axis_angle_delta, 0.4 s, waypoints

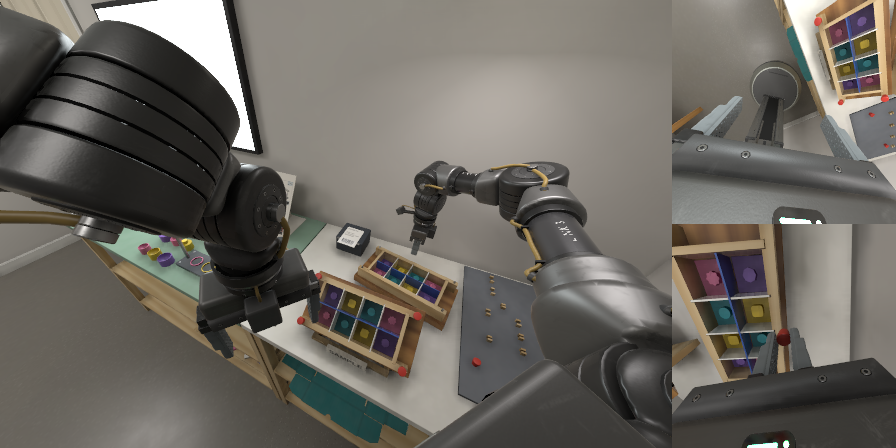R 556 -539 987, 0 0 -100, 61 -79 0, 18. L 316 -20 1240, 0 0 -100, 0 -100 0, 110. Base. Camera 130 -36 1551, 73 -32 -60, -40 -91 0

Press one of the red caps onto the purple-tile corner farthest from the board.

right position: 8.7 5.9 0.0; rotation: 0.37 -0.04 -0.93 0.4; gripper: 0.0
left position: 0.0 0.0 0.0
base: 0.0 0.0 0.0
